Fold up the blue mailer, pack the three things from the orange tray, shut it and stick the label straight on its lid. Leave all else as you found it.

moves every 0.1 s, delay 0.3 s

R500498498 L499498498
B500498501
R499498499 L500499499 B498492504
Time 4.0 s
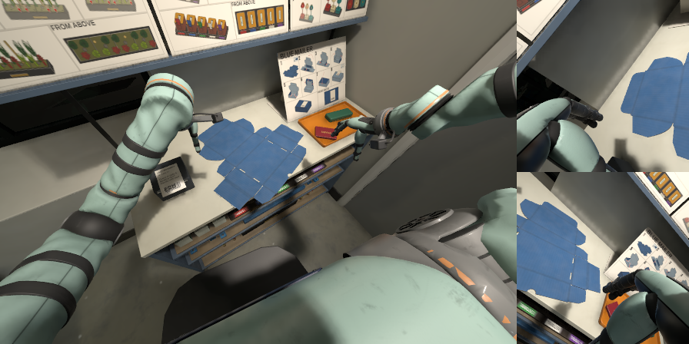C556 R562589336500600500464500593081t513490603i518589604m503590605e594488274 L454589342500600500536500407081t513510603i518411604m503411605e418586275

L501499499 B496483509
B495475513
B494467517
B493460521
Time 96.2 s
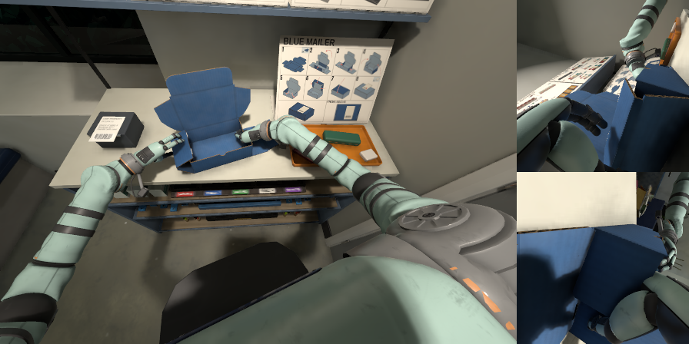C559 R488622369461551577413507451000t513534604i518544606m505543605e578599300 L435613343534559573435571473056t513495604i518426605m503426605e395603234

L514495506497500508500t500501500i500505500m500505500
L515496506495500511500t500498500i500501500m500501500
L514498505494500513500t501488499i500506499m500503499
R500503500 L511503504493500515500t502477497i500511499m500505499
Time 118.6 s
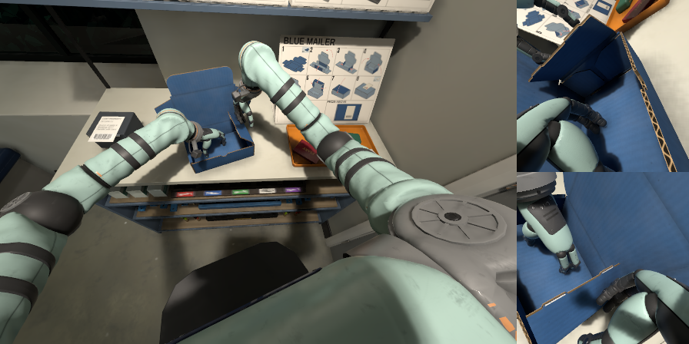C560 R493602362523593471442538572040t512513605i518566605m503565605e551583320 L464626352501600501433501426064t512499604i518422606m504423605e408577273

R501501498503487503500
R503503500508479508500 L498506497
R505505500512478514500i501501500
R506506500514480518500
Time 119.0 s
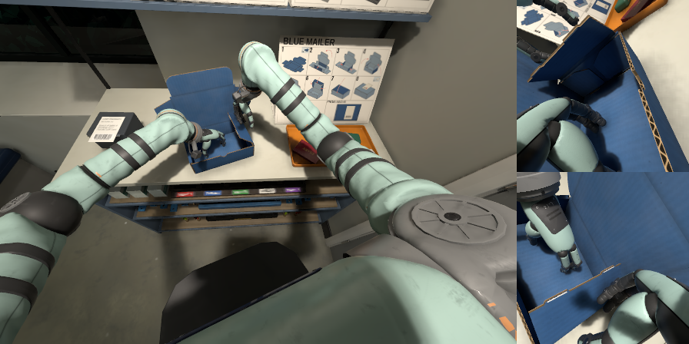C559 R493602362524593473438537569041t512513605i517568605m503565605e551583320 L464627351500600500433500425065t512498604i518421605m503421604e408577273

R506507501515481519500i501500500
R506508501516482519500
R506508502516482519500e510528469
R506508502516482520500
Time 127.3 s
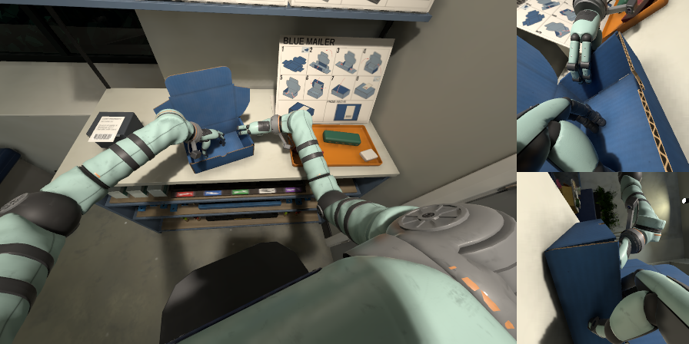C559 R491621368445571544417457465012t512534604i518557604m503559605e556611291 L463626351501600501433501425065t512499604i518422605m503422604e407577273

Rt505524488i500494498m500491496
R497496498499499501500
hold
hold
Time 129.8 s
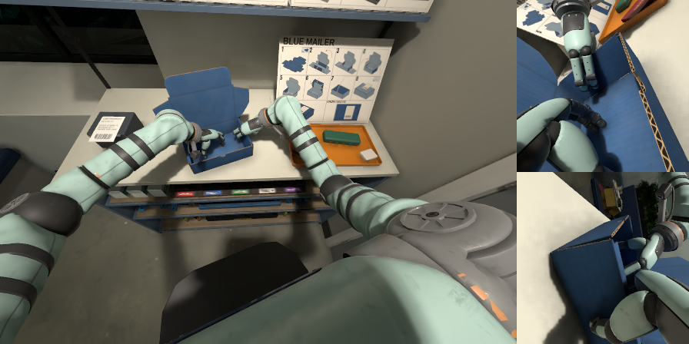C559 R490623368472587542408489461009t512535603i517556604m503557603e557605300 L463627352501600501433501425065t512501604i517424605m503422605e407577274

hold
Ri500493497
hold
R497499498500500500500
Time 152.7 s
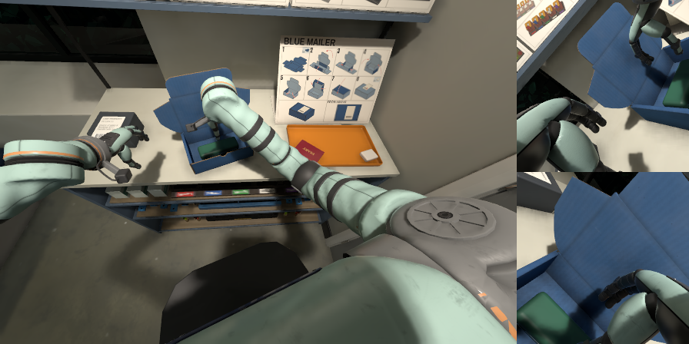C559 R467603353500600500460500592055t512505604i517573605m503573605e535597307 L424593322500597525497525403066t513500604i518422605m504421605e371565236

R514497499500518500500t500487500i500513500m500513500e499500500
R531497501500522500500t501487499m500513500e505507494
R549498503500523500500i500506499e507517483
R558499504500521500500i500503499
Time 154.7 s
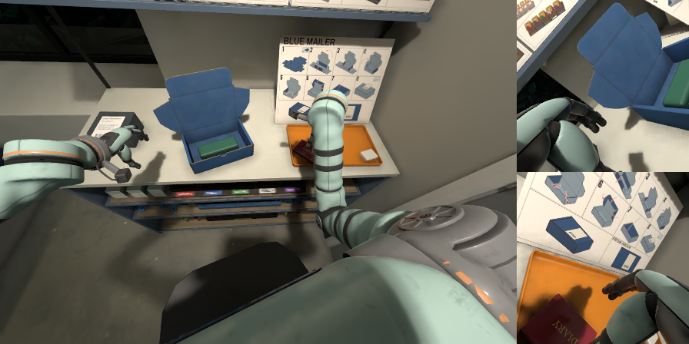C559 R552607352499600500562500578081t513490604i517587605m504589606e556615284 L424593322500597525497525403066t513500604i518422605m504421605e370565236

Re486502498
Re470502495
Re464501494
Re463499494
Re461496494
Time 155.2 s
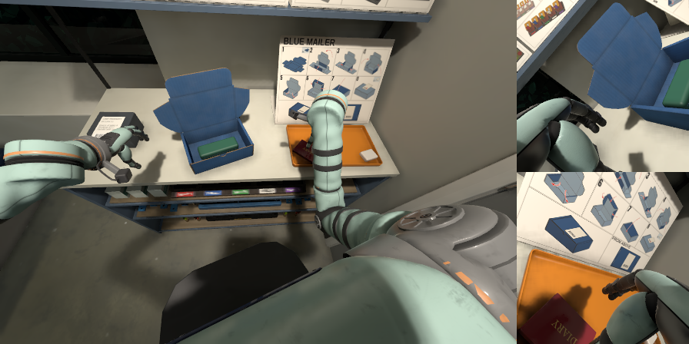C559 R552607352500600500562500578081t513490604i517587605m504589605e553615283 L424593322500597525497525403066t513500604i518422605m504421605e370565236

Re460493495
Re466492496
hold
hold
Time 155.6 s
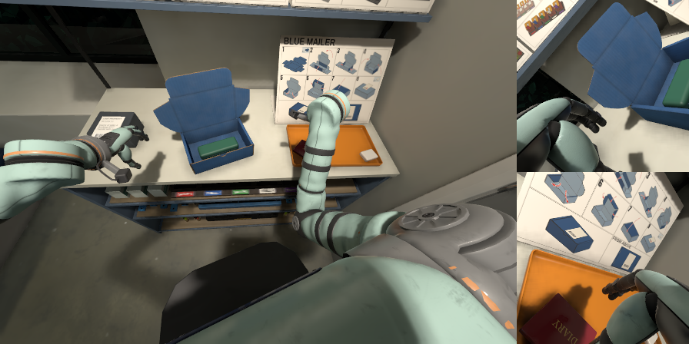C559 R552607352499600500562501578081t513490604i517587605m504589605e536614281 L424593322500597525497525403066t513500604i518422605m504421605e371565236

hold
R502513500e513507491
R503527500e527514484
R502532499e535516482
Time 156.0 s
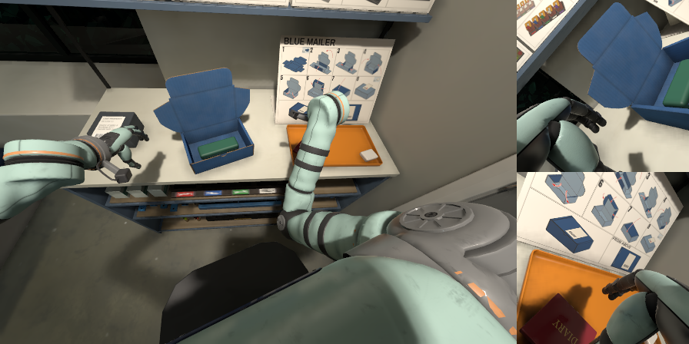C559 R552607352500600500562500578081t513490604i517587605m504589605e527612280 L424593322500597525497525403066t513500604i518422605m504421605e371565236

R502531499e536513483
R501526499e532508487
R500519499e525505492
R501510499e514502496
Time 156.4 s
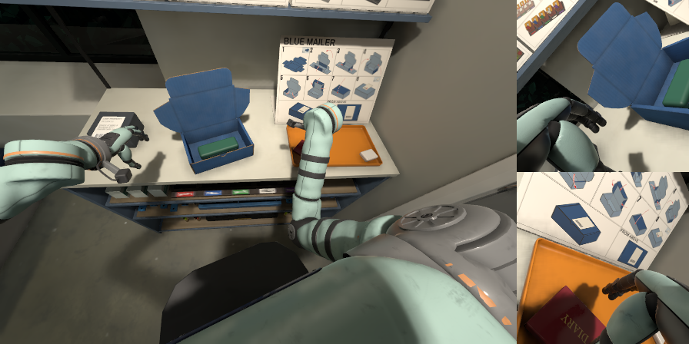C559 R552617352500600500562500578081t513490604i517587605m504589605e537617275 L424593322500597525497525403066t513500604i518422605m504421605e371565236

Re505500499
hold
hold
Rt499506501i500498501m500498500
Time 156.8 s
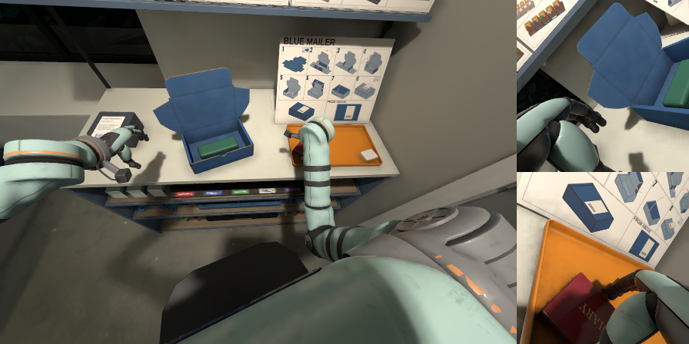C559 R552626352500600500562500578081t513490604i517587605m504589605e547619270 L424593322500597525497525403066t513500604i518422605m504421605e370565236

Rt499512501i500492501m500492500
Rt500513501i500489501m500489500
Rt500504500i500490500m500489500
Rt500498500i500504499m500496500
Rt500505501i500501500m500501500
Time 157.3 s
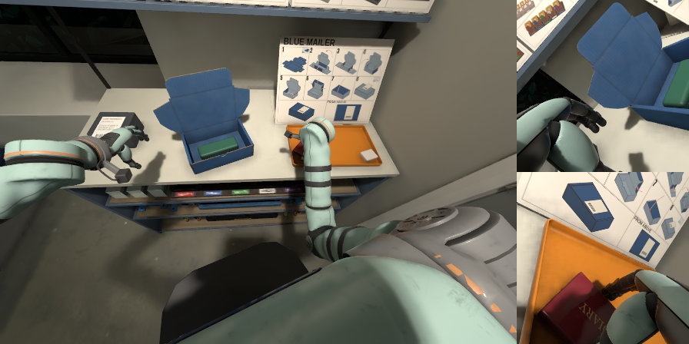C559 R552626352500600500562500578077t513496605i517584606m504586605e548620270 L424594323500597525497525403066t513500604i518422605m504421605e370565236

Rt500515501i500496501m500500499
Rt501523500i500488501m500496500
R500497499t501522499i500486501m500492500
R500489499t501520499m500491500e501499506
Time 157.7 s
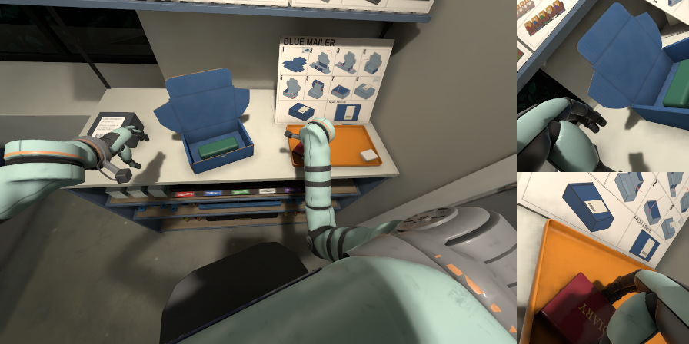C559 R552626352500600500562500578070t513498605i517581606m504579606e548620270 L424594323500597525497525403066t513500604i518422605m504421605e370565236

R501480499e500497512
R501472500e492495516
R500466500e483493520
R499469499
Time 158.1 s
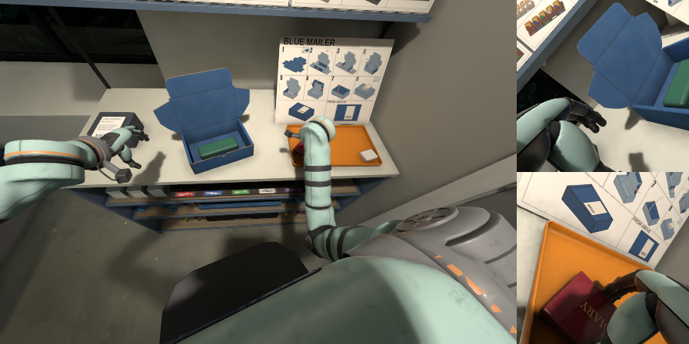C559 R552624352500600500562500578065t513503605i518580606m504580605e548619271 L424594322500597525497525403066t513500604i518422605m504421605e370565236

R500476499
R501485499
hold
hold
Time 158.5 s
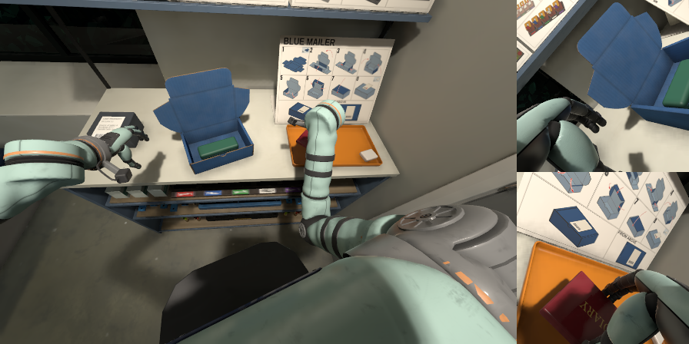C559 R552612352500600500562500578065t513503605i518580606m504580605e542617278 L424593322500597525497525403066t513500604i518422605m504421605e370565236

hold
R498493501500490499500
R493487503500479500500
R481484502500473500500
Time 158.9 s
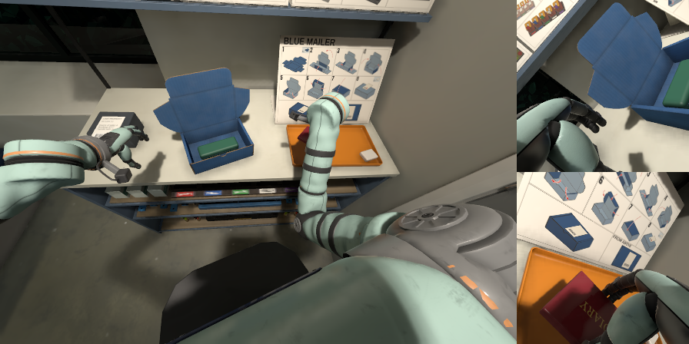C559 R552608352500600500562500578065t513503605i518580606m504580605e539615281 L424593322500597525497525403066t513500604i518422605m504421605e370565236

R467483500500471500500e493496508
R454484497500473501500e489495507
R446486496500476501500e486494506
R442488495500479500500e489494506
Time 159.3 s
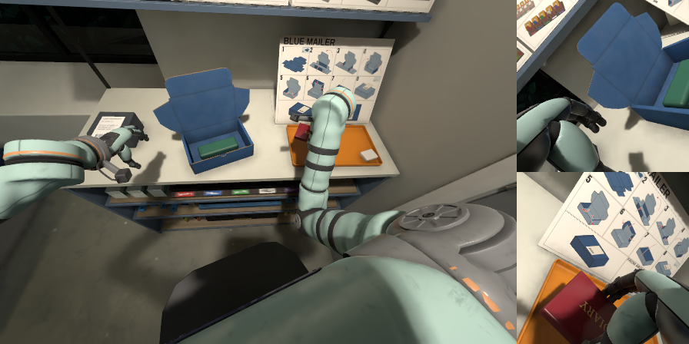C559 R546603353501600500534500594065t513503605i518580606m504580605e539614283 L424593322500597525497525403066t513500604i518422605m504421605e370565236

R440490494500482500500e491494507
R440493493500485501500e493494509
R441495493500486501500e490493509
R441497493500487501500e487492508
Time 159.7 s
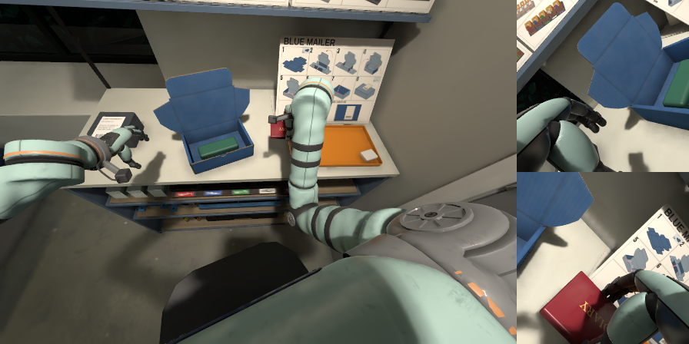C559 R522598352501600500500500600065t513503605i518580606m504580605e535612285 L424594322500597525497525403066t513500604i518422605m504421605e371565236

R440498493499488502500e486490509
R440500494499489502500e488489512
R440502495500490501500e498487521
R442507495501491501500e510482533
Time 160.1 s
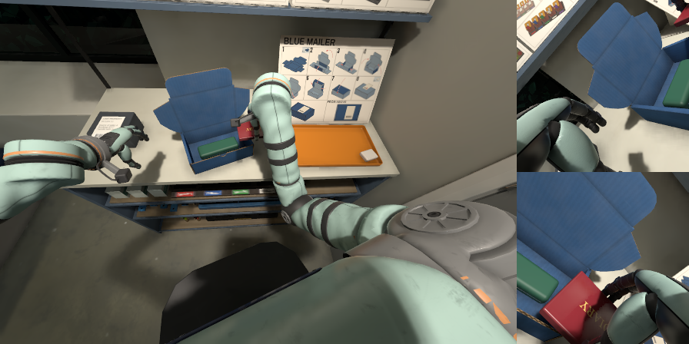C559 R496597350501600500479500598065t513503605i518580606m504580605e530609289 L424593322500597525497525403066t513500604i518422605m504421605e371565236

R447512497500492502500e515476538
R459515499499494502500e513476534
R472515501500496502500e510480525
R487509501e507489514
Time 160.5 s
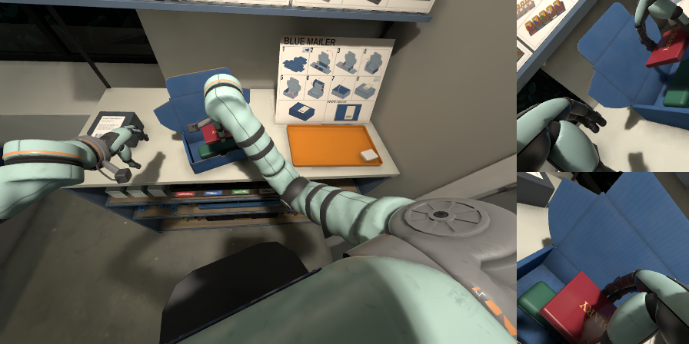C559 R470599348502600501465500594065t513503605i518580606m504580605e528603298 L424593322500597525497525403066t513500604i518422605m504421605e371565236

hold
hold
R501498499
R503499500
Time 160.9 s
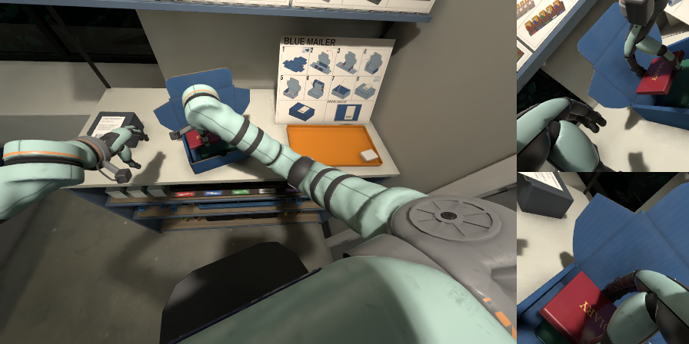C559 R459605348501600500460500592065t513503605i518580606m504580605e532595308 L424593322500597525497525403066t513500604i518422605m504421605e371565236

R514501506500499500500
R526503511
R534505515
R536507516
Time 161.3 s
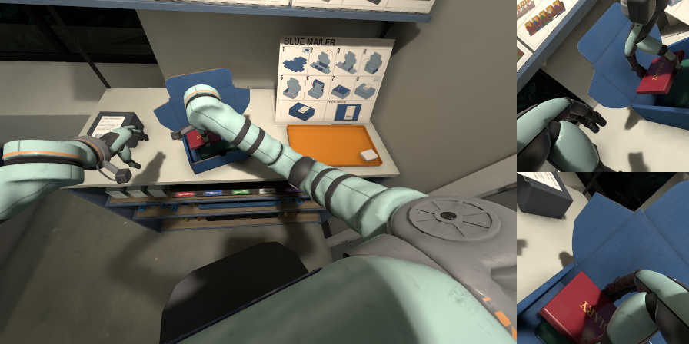C559 R460605349500600500460500592065t513503605i518580606m504580605e533595308 L424593322500597525497525403066t513500604i518422605m504421605e371565236

R526516511
R512525505
R504523501
R501516499
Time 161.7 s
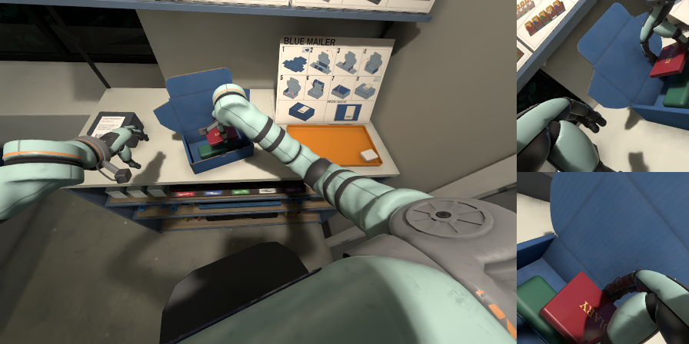C559 R474609355500600500459500591065t513503605i518580606m504580605e544597309 L424593322500597525497525403066t513500604i518422605m504421605e370565236

R501508499
hold
hold
hold
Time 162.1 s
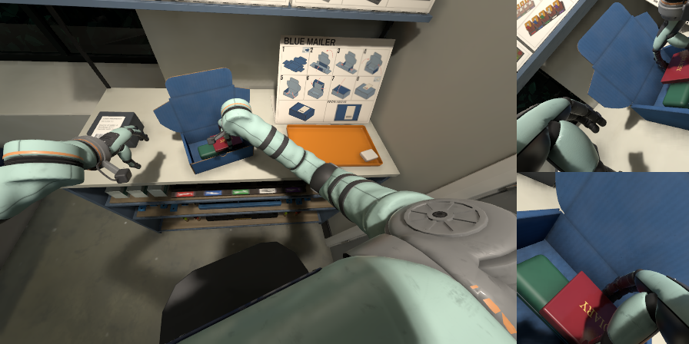C559 R475618356500600500459500591065t513503605i518580606m504580605e549600307 L424593322500597525497525403066t513500604i518422605m504421605e371565236

Rt500510500i500493501m500496500
Rt500501500i500499500m500499500
Rt500499500i500501500m500501500
Rt500499500i500502500m500502500
Rt500499500i500503500m500503500
Rt500498500m500503500
Ri500502500
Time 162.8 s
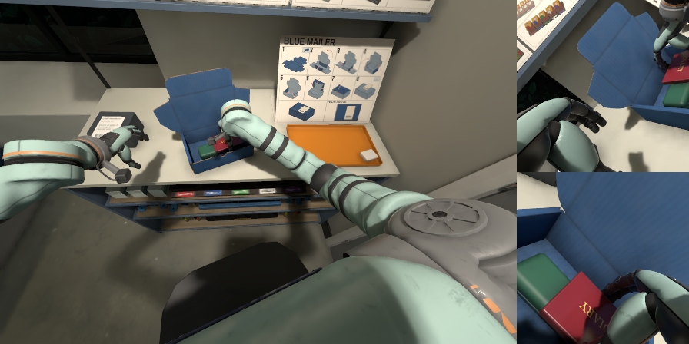C559 R475618356500600500459500591068t513500605i518581606m504581605e549600306 L424593322500597525497525403066t513500604i518422605m504421605e371565236

Rt500496500i500500501
Rt500496500i500501500m500501500
hold
R501490499
R501476499t500499500
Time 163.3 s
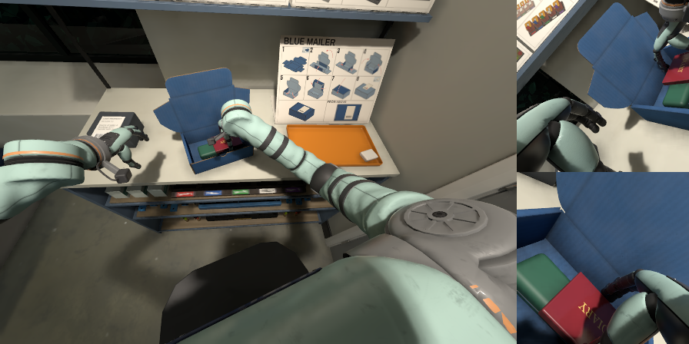C559 R475618356500600500459500591074t513497605i518584606m503584605e549600306 L424593322500597525497525403066t513500604i518422605m504421605e371565236

R501468499e492490510
R501466499e491488511
R501473500
R500487499
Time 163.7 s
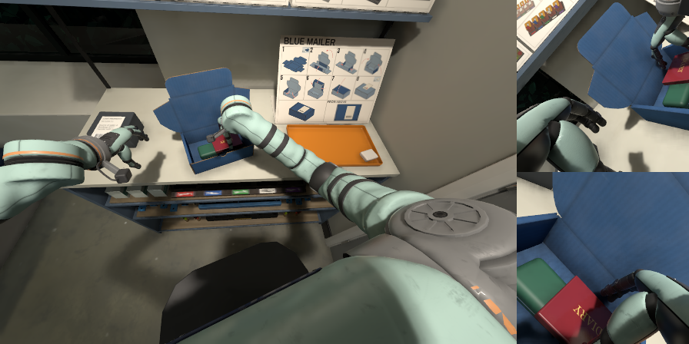C559 R475614356500600500459500591078t513494605i518583606m503585605e548599307 L424593322500597525497525403066t513500604i518422605m504421605e371565236

hold
hold
hold
hold
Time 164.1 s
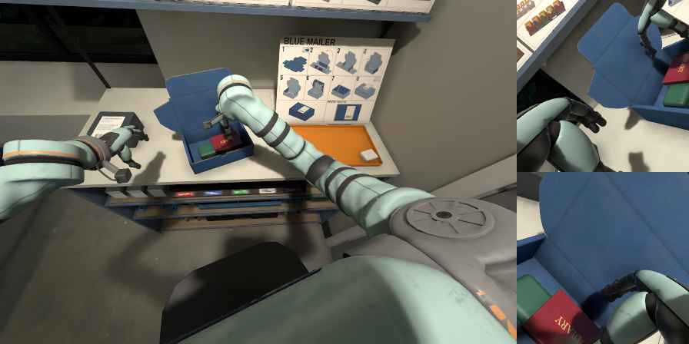C559 R475603356500600500459500591078t513494605i518583606m503585605e545596310 L424593322500597525497525403066t513500604i518422605m504421605e371565236

R517494499500501500500t500505500i500499499m500495500
R534490499t500511500i500493499m500489500
R548491499500501500500t500511500i500493499m500488500
R558493498500502500500t500508500m500495500
R562495498t500503500i500500499m500497500
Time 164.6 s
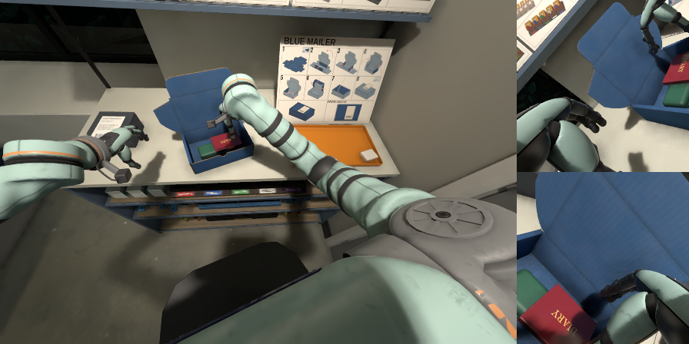C559 R480602356500600500460500592073t513497605i518582607m503582605e547596310 L424593322501597525497525403066t513500604i518422605m504421605e371565236

R563496498t500499500m500499500
R563497498499501499500t500504500i500497500m500497500
R563497498t500501500i500498500m500499500
R563498497t500503500i500497500m500498500e543498475
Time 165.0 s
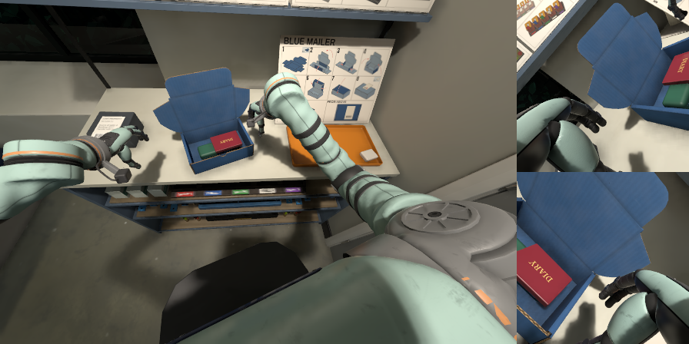C559 R504600355499600501462499592056t513506605i518576605m504574605e565599306 L424593322500597525497525403066t513500604i518422605m504421605e370565236

R562499497500501500500t500510499i500492500m500496499e538499471
R562499497t500501500i500498500m500499500e534498469
R563500498500501499500t500497500m500501500e529498470
R563501498e524498470
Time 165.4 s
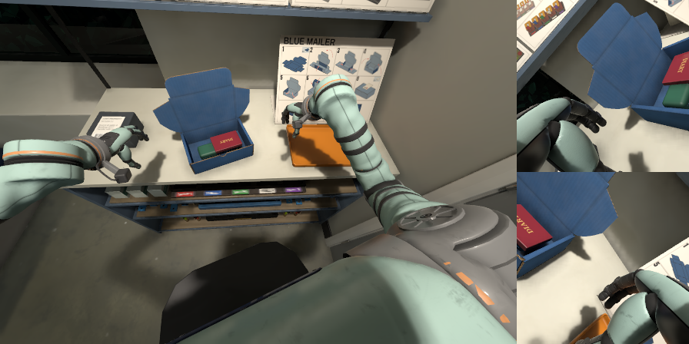C559 R532599354500600500463500593052t513508605i518573605m504571605e585598296 L424593322500597525497525403066t513500604i518422605m504421605e370565236

R562501497500501499500m500502500e520498472
R562501497500502499500e516498474
R562502497e513499478
R563502497e510498481
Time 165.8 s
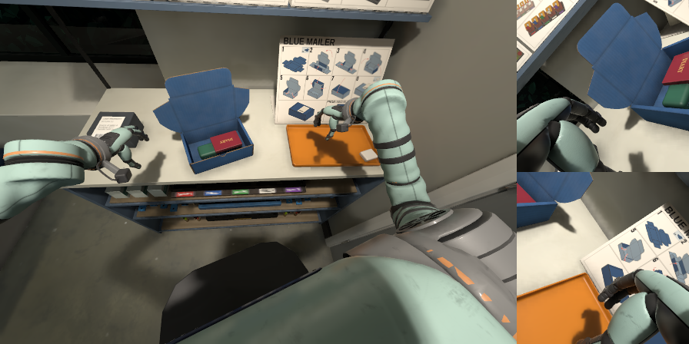C559 R559600353499600500463500593051t513507605i518571605m504571605e598598282 L424593323500597525497525403066t513500604i518422605m504421605e370565236

R563504496500501499500e508498485
R561506496500502499500e507498488
R557507496500502499500e505498492
R546508496500502499500e502499495
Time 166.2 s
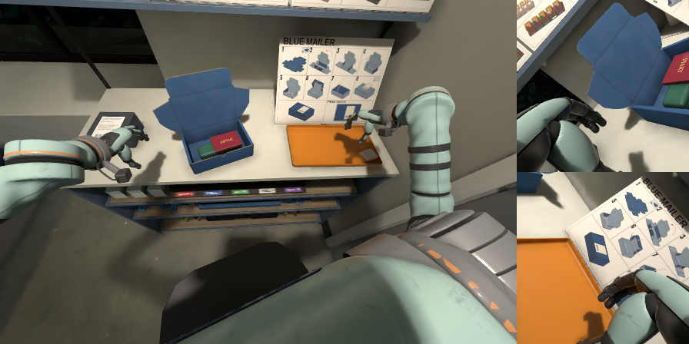C559 R586602352499600500465500594053t513507605i518572605m504572605e604598271 L424593323500597525497525403066t513500604i518422605m504421605e370565236

R533509496
R518505497500501499500
R506501498
hold
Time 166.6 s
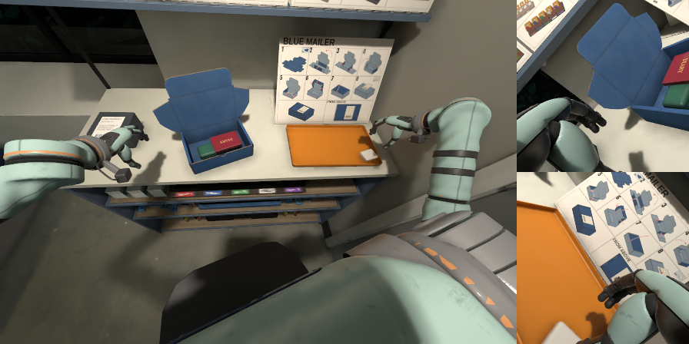C559 R608606350499600500467500594053t513507605i518572605m504572605e606597267 L424593323500597525497525403066t513500604i518422605m504421605e370565236

hold
hold
hold
R499498499
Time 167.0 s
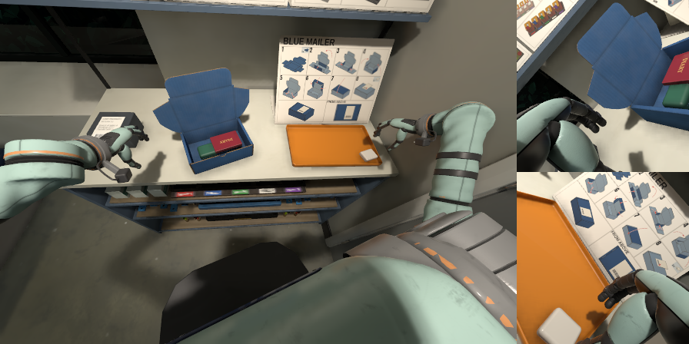C559 R611607350500600500468500595053t513507605i518572605m504572605e606597266 L424593323500597525497525403066t513500604i518422605m504421605e370565236

hold
hold
R499498499
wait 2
R497511497500499500500i500501500
R495525495500498500500
R496531496500498500500e482518495
R498531497e482517497
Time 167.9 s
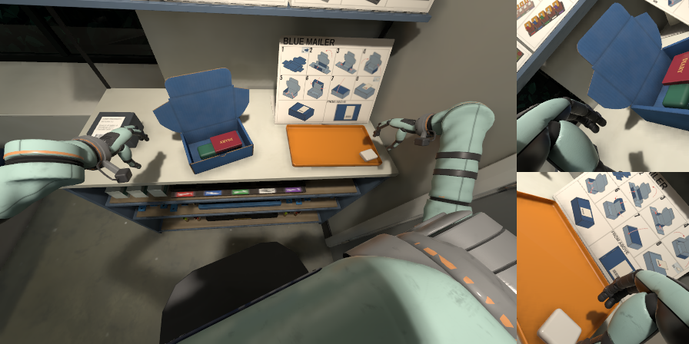C559 R611607350500600500467500595053t513507605i518572605m504572605e606597266 L424593323500597525497525403066t513500604i518422605m504421605e370565236

R499526498e486513497
R499518499
R500508499
R500501499
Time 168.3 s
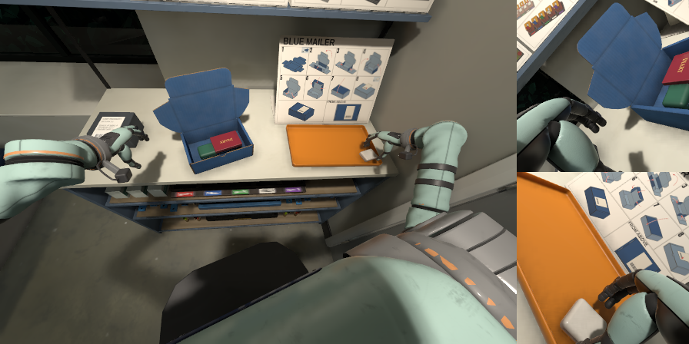C559 R609621349500600500465500594053t513507605i518572605m504572605e600603264 L424593323500597525497525403066t513500604i518422605m504421605e370565236

hold
hold
Rt500502500i500497500m500497500
Rt500507500i500492500m500492500
Rt500511500i500488500m500488500
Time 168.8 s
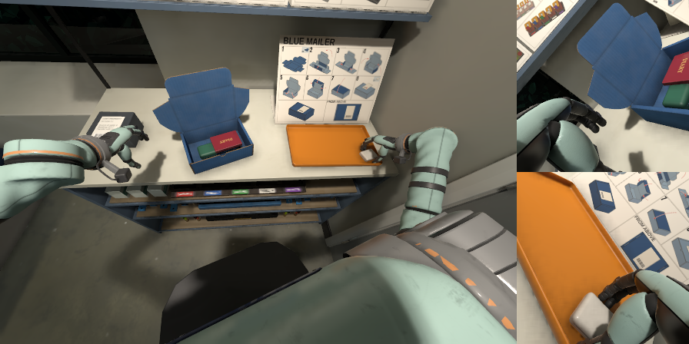C559 R610625349500600500465500594053t513507605i518572605m504572605e597605263 L424593323500597525497525403066t513500604i518422605m504421605e370565236

Rt500510500i500488500m500488500
Rt500499500i500499500m500500499
Rt500508499i500497499m500500499
Rt501517497i500493498m500498498
Rt502522496i500489498m500494499
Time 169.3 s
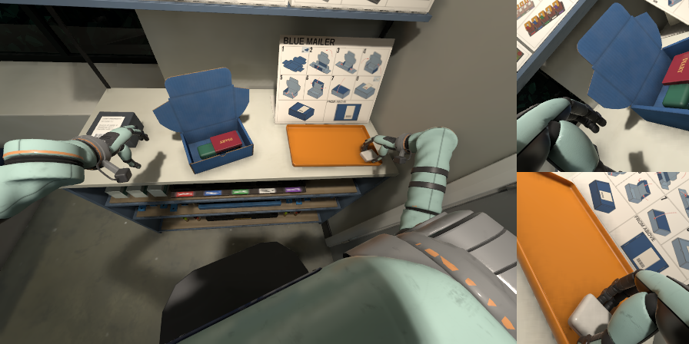C559 R609625349500600500465500594040t513511605i518564606m504564606e597605263 L424593323500597525497525403066t513500604i518422605m504421605e370565236

R500497499i499488498
R500489499t502521495i499485497m500491498
R499479499
R499471499
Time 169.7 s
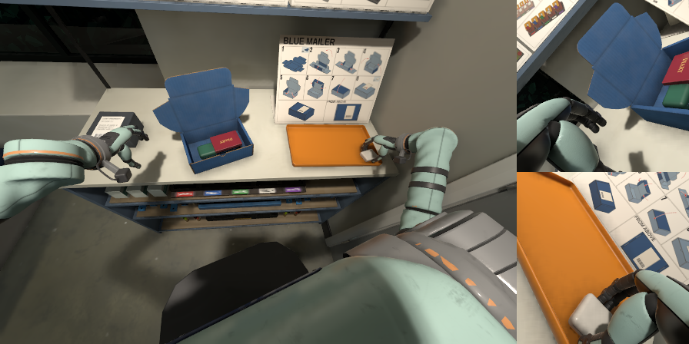C559 R610625349500600500465500594039t513513605i518564605m503565605e597605263 L424593323500597525497525403066t513500604i518422605m504421605e370565236

R500466499e513487505
R500468499
R500475499
R500486499
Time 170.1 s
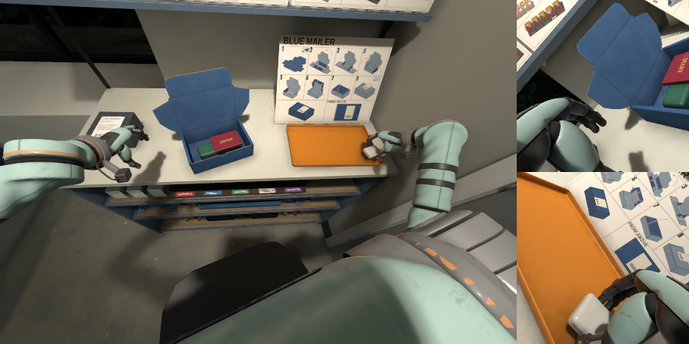C559 R609618349500600500465500594039t513513604i517564605m503564605e601602264 L424593323500597525497525403066t513500604i518422605m504421605e370565236

hold
hold
hold
R486494500
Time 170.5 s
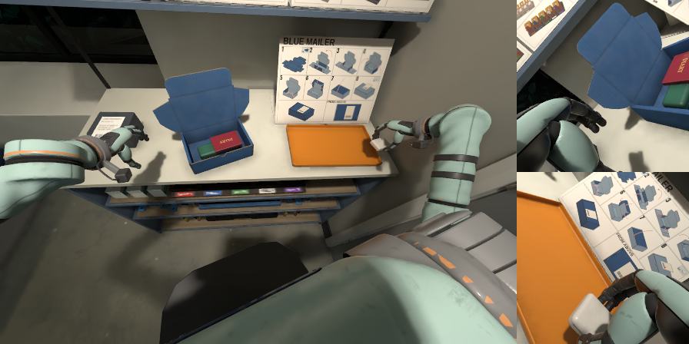C559 R609608349500600500465500594039t513513604i517564605m503564605e606598265 L424593323500597525497525403066t513500604i518422605m504421605e370565236

R470490501501499500500t500521495
R456489501e495504506
R447490500500499500500e493505508
R443492498e493503510
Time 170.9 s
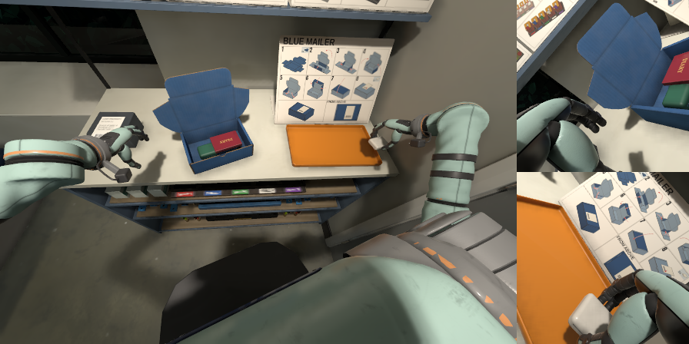C559 R605607349500600500465500594039t513513604i517564605m503564605e606597265 L424593323500597525497525403066t513500604i518422605m504421605e370565236

R441492497500499501500e493502512
R441493497e492502516
R441494497e490501520
R441495497500499501500e488501523
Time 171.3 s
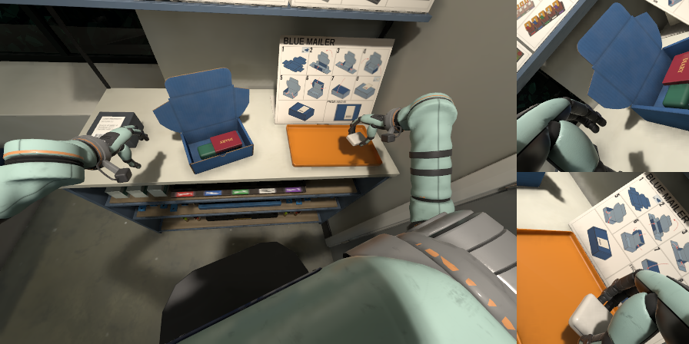C559 R582603350501600500464500593039t512513604i517564605m503564605e604599268 L424593323500597525497525403066t513500604i518422605m504421605e370565236

R442495497e485501527
R441495496500499501500e481501530
R441495496e476500532
R441496497e471500532
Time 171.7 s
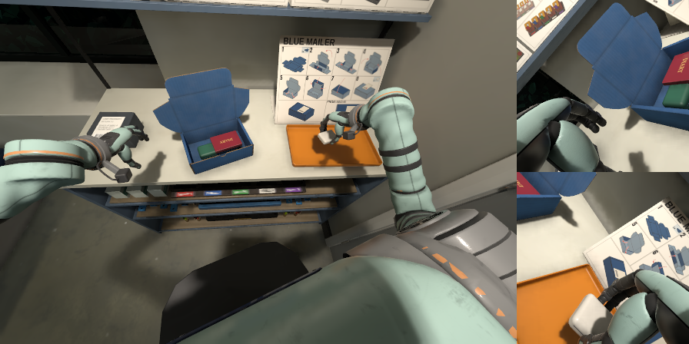C559 R556602349501600500463500593039t512513604i517564605m503564605e600599276 L424593323500597525497525403066t513500604i518422605m504421605e370565236

R441496496500499501500e466501532
R441496496e461501530
R441497496e457501528
R441497496e453500524
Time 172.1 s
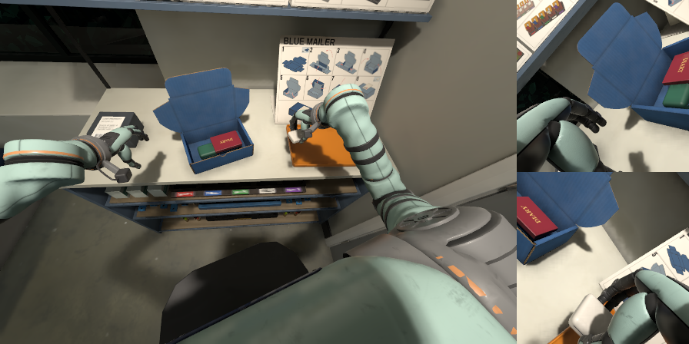C559 R531601348501600500463500593039t512513604i517564605m503564605e590599290 L424593322500597525497525403066t513500604i518422605m504421605e370565236

R441498496500499501500e451500520
R441498497e450498516
R442498497e450496513
R442499497500499500500
